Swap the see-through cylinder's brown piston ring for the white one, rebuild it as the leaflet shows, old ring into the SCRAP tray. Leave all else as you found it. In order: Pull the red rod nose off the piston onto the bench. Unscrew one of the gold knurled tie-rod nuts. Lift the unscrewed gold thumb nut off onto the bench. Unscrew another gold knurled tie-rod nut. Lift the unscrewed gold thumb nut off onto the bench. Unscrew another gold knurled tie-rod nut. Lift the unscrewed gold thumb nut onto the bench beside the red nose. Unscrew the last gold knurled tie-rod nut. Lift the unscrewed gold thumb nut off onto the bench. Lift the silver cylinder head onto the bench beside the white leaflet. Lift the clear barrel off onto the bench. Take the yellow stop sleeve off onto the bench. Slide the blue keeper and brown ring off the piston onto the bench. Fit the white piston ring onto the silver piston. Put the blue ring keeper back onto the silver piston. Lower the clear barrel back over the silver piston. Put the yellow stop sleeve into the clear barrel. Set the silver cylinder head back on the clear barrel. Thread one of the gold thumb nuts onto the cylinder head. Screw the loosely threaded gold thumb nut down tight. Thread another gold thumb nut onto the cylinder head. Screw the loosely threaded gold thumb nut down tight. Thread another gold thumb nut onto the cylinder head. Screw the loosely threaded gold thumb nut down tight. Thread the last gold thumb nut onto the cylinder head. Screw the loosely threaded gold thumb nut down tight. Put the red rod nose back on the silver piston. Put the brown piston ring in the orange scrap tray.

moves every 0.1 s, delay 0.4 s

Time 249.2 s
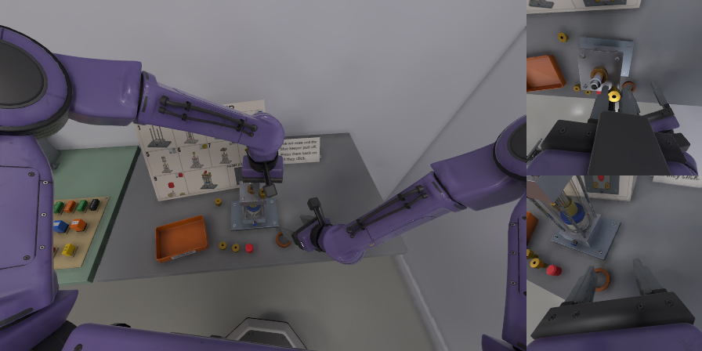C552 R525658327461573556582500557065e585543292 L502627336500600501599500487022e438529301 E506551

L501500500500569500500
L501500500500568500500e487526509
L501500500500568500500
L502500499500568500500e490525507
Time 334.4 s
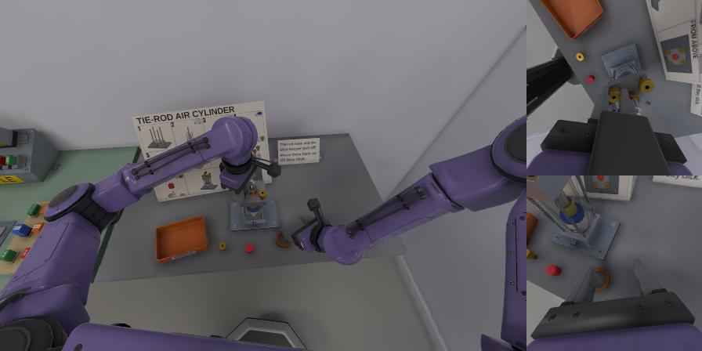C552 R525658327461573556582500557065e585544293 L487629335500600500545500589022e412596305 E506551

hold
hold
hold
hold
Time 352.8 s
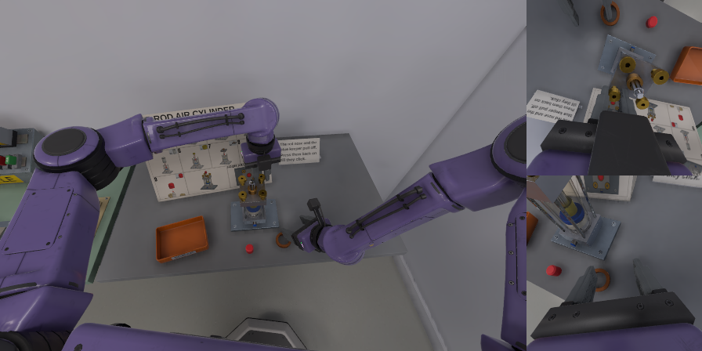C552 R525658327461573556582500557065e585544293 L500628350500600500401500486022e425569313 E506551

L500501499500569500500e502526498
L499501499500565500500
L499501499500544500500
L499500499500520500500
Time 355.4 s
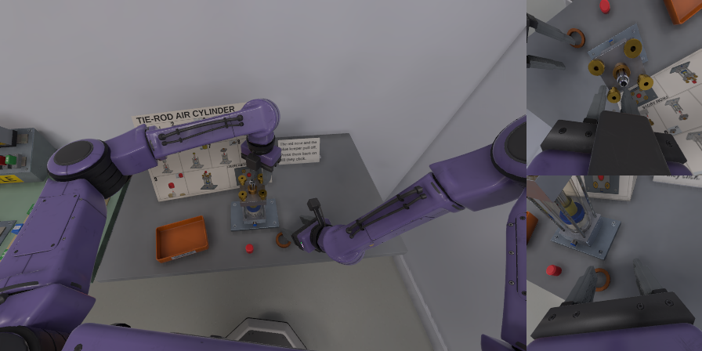C552 R525658327461573556582500557065e585544293 L500628350500600500410500544030e425575314 E506551

L500499500500431500500
L500499499500431500500e502482498
L500499499500432500500
L500500500500432500500e505483498
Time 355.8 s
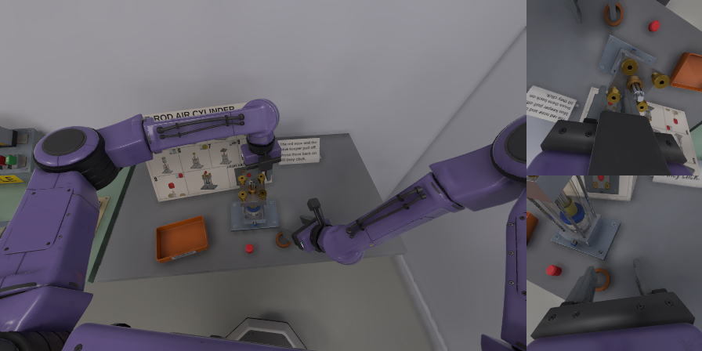C552 R525658327461573556582500557065e585544293 L500628350500600500409500458030e425568314 E506551

L500500500500432500500
L500500500500431500500e507481497
L500499500500431500500
L500500500500432499500e508481496
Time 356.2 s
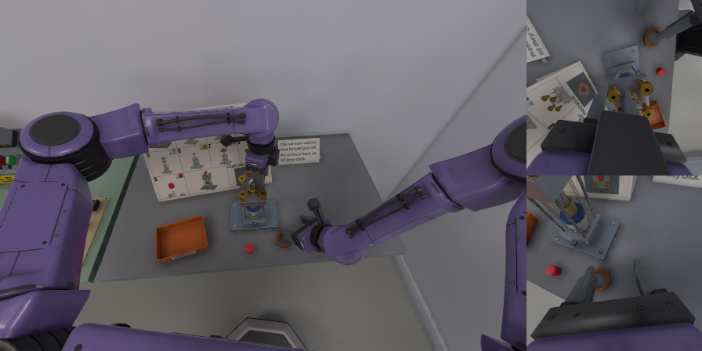C552 R525658327461573556582500557065e585544293 L500628350500600500477500403030e426560313 E506551

L499500500500432499500
L500500499500432500500e510480494
L500499500499431500500
L500499500500431500500e513480493
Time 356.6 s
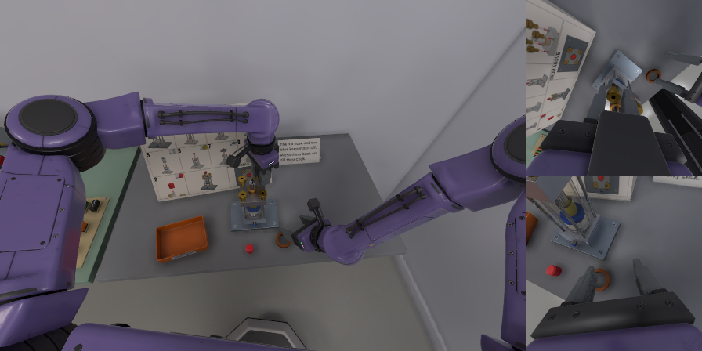C552 R525658327461573556582500557065e585544293 L500628350500600500562501421030e429553312 E506551

L500499500500432500500
L500500499500432500500e515480491
L500500500500432500500
L500500500500431500500e519481490
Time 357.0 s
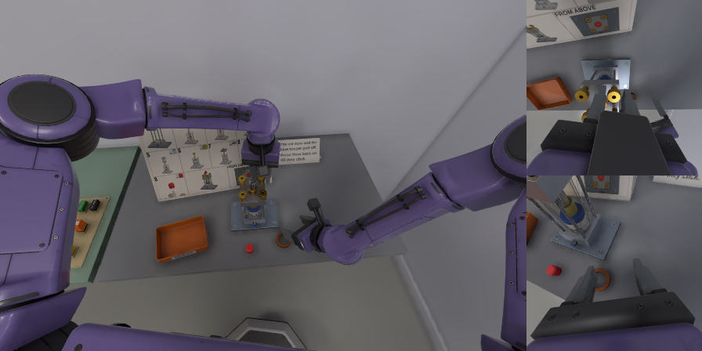C552 R525658327461573556582500557065e585544293 L500628350500600500600500499030e433545309 E506551

L500499500500431500500
L500499500500441500500
L500500500500464500500
L500500500500486500470
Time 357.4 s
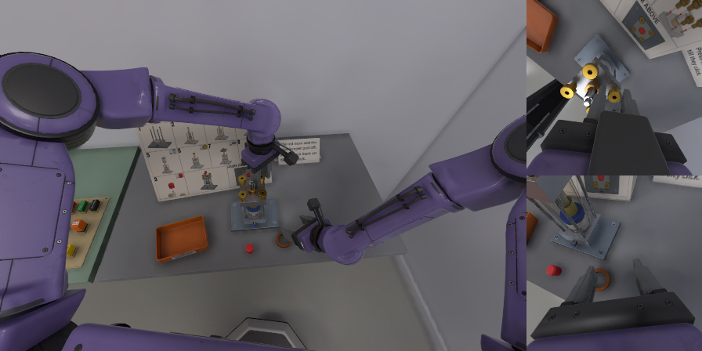C552 R525658327461573556582500557065e585544293 L500628350500600500563500578030e439537306 E506551

hold
hold
hold
L499500499500510500500
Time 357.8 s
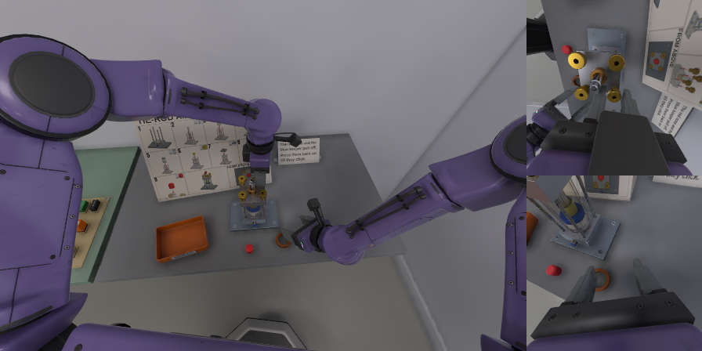C552 R525658327461573556582500557065e585544293 L500629350500600500503500600030e446531302 E506551

L499500499500533500500
L499500499500554500500e482513509
L499500499500566500500
L499500499500568500500e478520512
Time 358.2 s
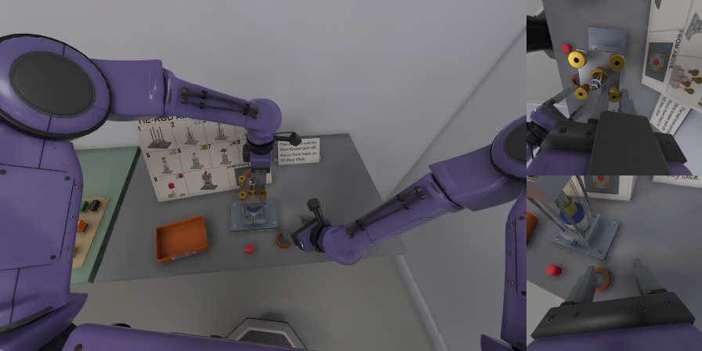C552 R525659327461573556582500557065e585544293 L500629350500600500503500600022e446531302 E506551

L500500499500569499500
L500500500500569499500e480523511
L500500500499569500500
L500500500499568500500e484524509
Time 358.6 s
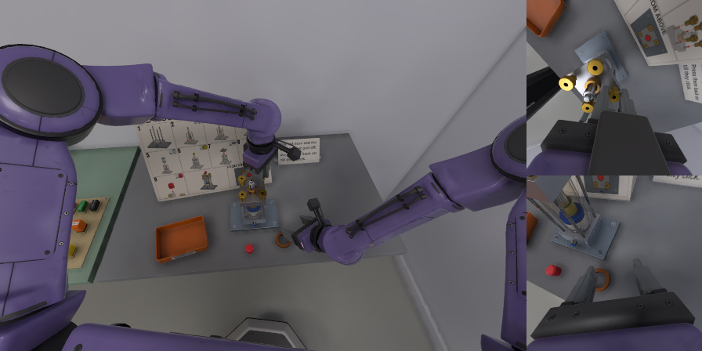C552 R525658327461573556582500557065e585544293 L500628350500600500566500576022e441534304 E506551

L500500500500568500500
L500500500500568500500e486522506
L500500500500568500500
L500500500500569500500e490522505
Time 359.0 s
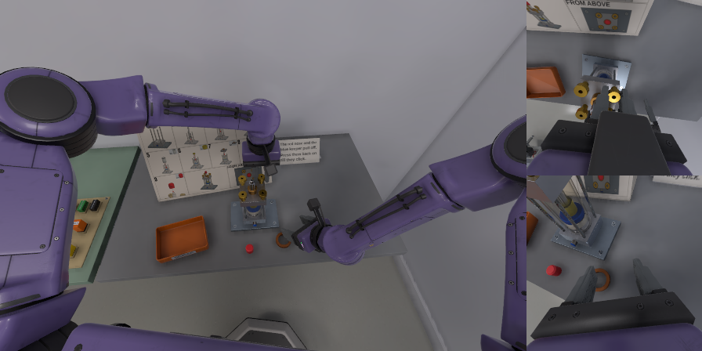C552 R525658327461573556582500557065e585544293 L500628350500600500600500495022e435542308 E506551

L500500499500569500500
L500500499499569500500e492522504
L500500499500568500500
L500500499500568500500e493523503
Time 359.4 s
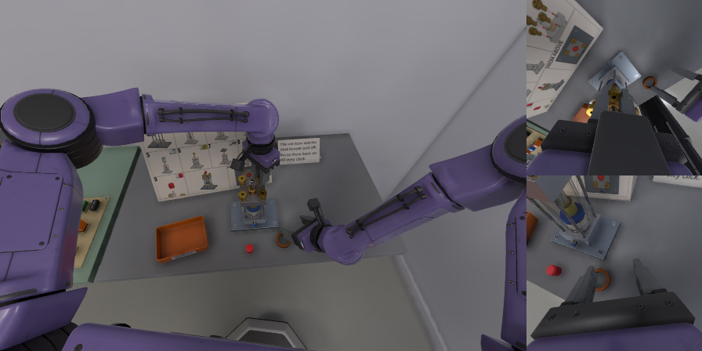C552 R525658327461573556582500557065e585544293 L500628350500600500559500419022e430550311 E506551

L500500499500568500500
L500500499500569500500e495523502
L500500499500569500500
L500500499500569500500e497520501
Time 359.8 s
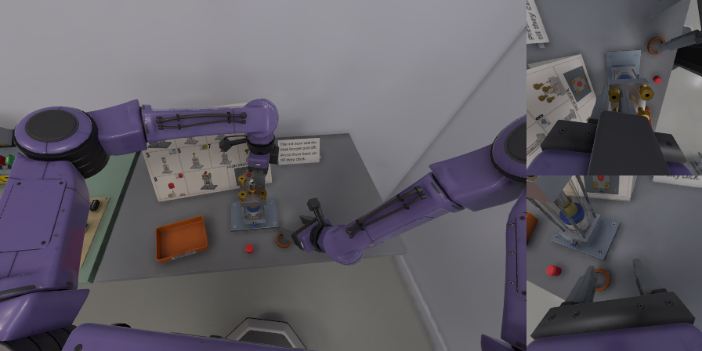C552 R525658327461573556582500557065e585544292 L500628350500600500474500404022e427558312 E506551

L500500499500568500500
L500500499500568500500e499520501
L500500499500568500500
L500500499500569500500e501521500
